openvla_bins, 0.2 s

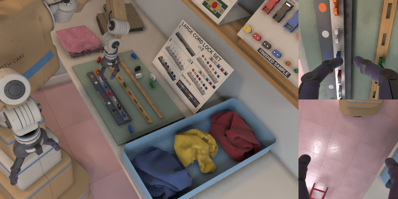R -325 184 849, -15 64 75, 63 -53 57, 126, tips 0 -74 146, 0 74 147. L -204 -108 1486, -16 66 74, 82 -33 47, 17, tips 0 17 146, 0 -16 147. Base. Camera 1153, 14 -64 -75

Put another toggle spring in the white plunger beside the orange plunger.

128 128 128 128 128 128 255 128 128 128 128 128 128 144 107 147 131 118 115 33 128 128 128 128 128 128 128 128 128
